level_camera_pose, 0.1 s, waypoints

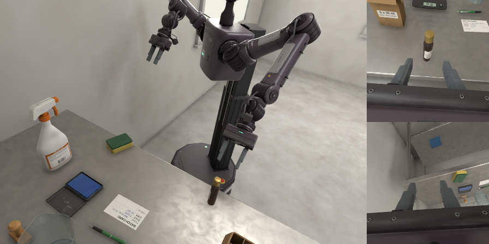R -112 458 1126, -36 83 -44, 72 -6 -70, 44. L 213 565 560, -41 62 -67, -86 0 52, 56. Camera 699, 6 59 80, 100 -10 0
R472614531464583456572494430044 L553641390459562433414500552056

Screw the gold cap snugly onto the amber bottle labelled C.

done
